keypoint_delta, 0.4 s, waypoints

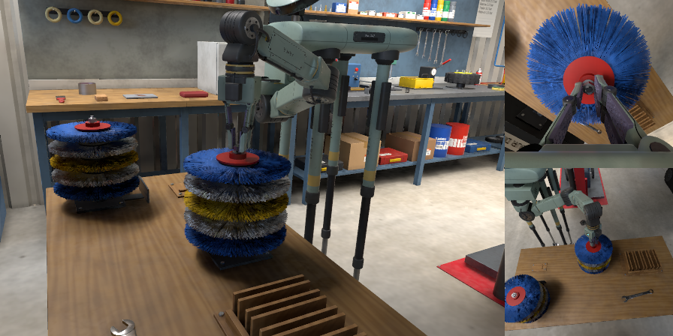R -24 221 879, 0 100 1, 95 0 -32, 18. Base. Camera 502, 1 31 95, 100 -4 0

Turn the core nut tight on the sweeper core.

R500500500490500503510500497
